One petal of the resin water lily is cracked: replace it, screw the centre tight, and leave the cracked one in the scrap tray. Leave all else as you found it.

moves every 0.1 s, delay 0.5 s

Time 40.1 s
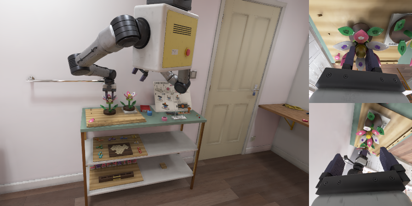C519 R472567593454588505566538435094e560573581 L425606567500600500600500496030e402536492

L500500500500558500500e499489506
L500499500500558500500
L500500500500558500500
L500500500500556500500
L500500500500549500500e500491506
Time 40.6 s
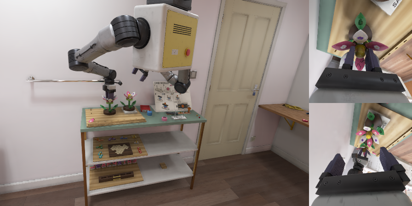C519 R473567593454588505566538435094e560573581 L425606567500600500547500412030e400530495

L500500500500538500500
L500500500500522500500
L500500500
hold
hold
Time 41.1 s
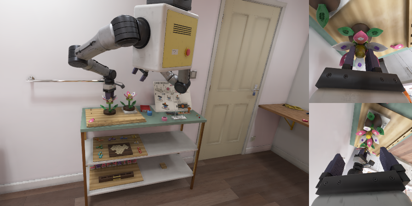C519 R473567593454588505566538435094e560573581 L425606567500600500452500412030e399526497

L500500500500500500470
hold
hold
hold
hold
hold
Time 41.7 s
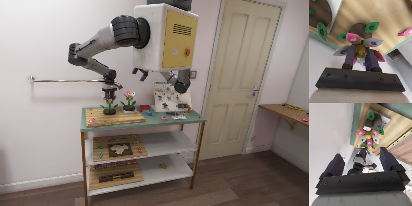C519 R473567593454588505566538435094e560573581 L425606567500600500436500423030e399525498

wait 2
L499500500500498500500
L500501500500490500500
L500502500500480500500
L500503500500464500500
L500504499500450500500
L500505499500443500500e501510496
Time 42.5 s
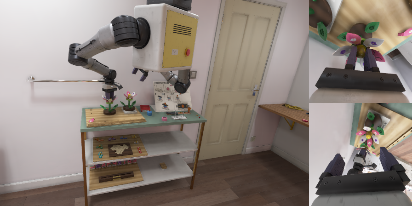C519 R473567593454588505566538435094e560573581 L425606567500600500436500423022e399525498

L500506499500442500500e501509495
L500506499500441500500e502511495
L500506499500441500500e503513494
L500506498500441500500e503514494
L500506498500441500500e503514494
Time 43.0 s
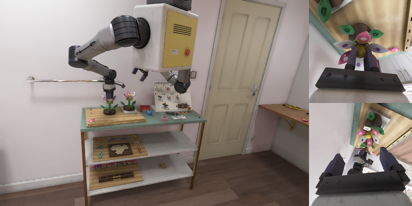C519 R472567593454588505566538435094e560573581 L425606567500600500499500400022e400528496

L500506498500442500500e503514494
L500506498500442500500e504514494
L500506498499441500500e505515494
L501506498499441500500e506515494
L501506498500441500500e506515494
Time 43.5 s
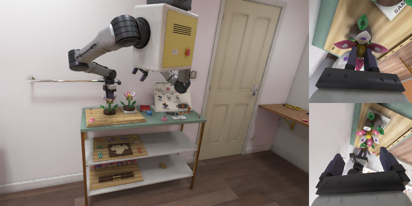C519 R472567593454588505566538435094e560573581 L425606567500600500586500448022e401533494

L501506498500441500500e506515494
L501506498500441500500e507516494
L501506498500441500500e508516494
L501506498499441500500e509516494
L501506498499442500500e509517494
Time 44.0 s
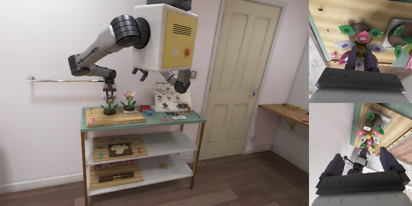C519 R472567593453588505566538435094e560573581 L425606567500600500588500547022e403539491

L501506498500441500500e510517494
L501506499500441500500e511517494
L501505499500441500500e512516494
L501504499500443500500e512516494
L501504499500451499500e511514495
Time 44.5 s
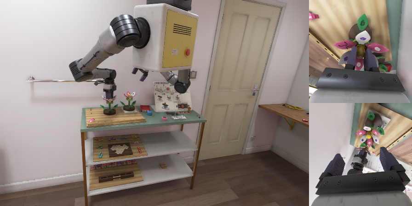C519 R472567593454588505566538435094e560573581 L425606567500600500504500600022e406546489

L501503500500462499500
L501503500500478500500
L501503500500491500500
hold
hold
